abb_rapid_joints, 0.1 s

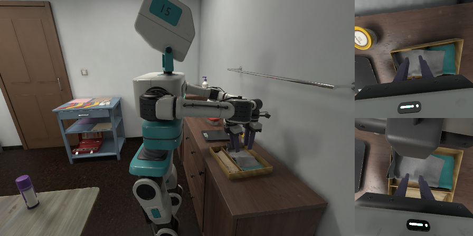R joints 87 0 -105 88 -105 70 -104, 443 88 70, 22 8 -97, 29 -96 -1, 34. L joints 72 24 -79 77 -104 90 68, 522 122 70, -3 -1 -100, 28 -96 0, 34. Torso joints 396. Base. Camera 209 -813 588, -11 93 -35, 99 11 -2
T_ROB_R: MoveAbsJ [87.3,-0.1,-105.0,87.7,-105.3,70.4,-104.2], vmax, fine, tool0;
T_ROB_R: g_MoveTo 33.7;
T_ROB_L: MoveAbsJ [72.4,23.8,-79.2,76.9,-104.4,90.3,67.9], vmax, fine, tool0;
T_ROB_L: g_MoveTo 33.7;
Set_torso [395.7];
Set_base [0.0,0.0,0.0];

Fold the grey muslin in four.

T_ROB_R: MoveAbsJ [87.2,-1.3,-105.2,86.4,-105.1,70.6,-105.9], vmax, fine, tool0;
T_ROB_L: MoveAbsJ [72.3,23.0,-79.4,76.3,-104.8,90.3,69.7], vmax, fine, tool0;
